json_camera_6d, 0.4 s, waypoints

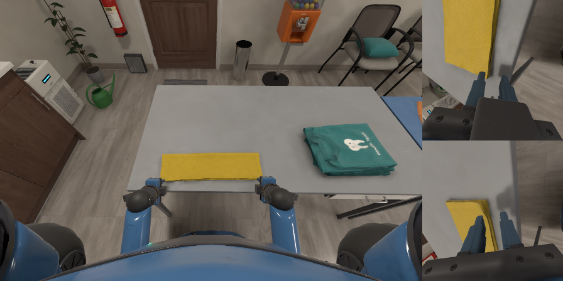R 222 194 765, 0 3 100, -1 100 -3, 28. L -223 200 761, 0 3 100, -1 100 -3, 27. Base. Head 0 56. Camera 1565, 0 -56 -83
{"right": {"position": [0.222, 0.194, 0.765], "rotation": [1.000, 0.009, -0.004, -0.009, 1.000, -0.025], "gripper": 0.028}, "left": {"position": [-0.223, 0.200, 0.761], "rotation": [1.000, 0.008, -0.004, -0.008, 1.000, -0.030], "gripper": 0.027}, "base": [0.000, 0.000, 0.000], "head": [0.000, 0.977]}

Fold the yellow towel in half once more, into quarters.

{"right": {"position": [0.222, 0.184, 0.737], "rotation": [1.000, 0.007, -0.005, -0.008, 0.992, -0.124], "gripper": 0.034}, "left": {"position": [-0.223, 0.189, 0.734], "rotation": [1.000, 0.007, -0.005, -0.007, 0.992, -0.129], "gripper": 0.031}, "base": [0.000, 0.000, 0.000], "head": [-0.002, 0.978]}
